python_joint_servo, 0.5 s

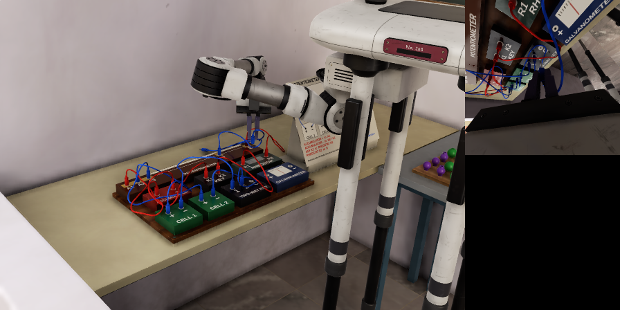R joints -49 106 91 130 67 102 -25, 534 -25 987, -26 35 -90, -81 -58 1, 10. Torso joints 671. Base. Camera -393 1315 1676, 54 -72 -42, -79 -61 3
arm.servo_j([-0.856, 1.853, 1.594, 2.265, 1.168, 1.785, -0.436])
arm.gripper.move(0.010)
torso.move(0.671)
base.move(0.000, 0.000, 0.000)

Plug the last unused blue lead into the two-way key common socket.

arm.servo_j([-0.583, 1.887, 1.935, 2.341, 1.350, 1.761, -0.314])
arm.gripper.move(0.000)
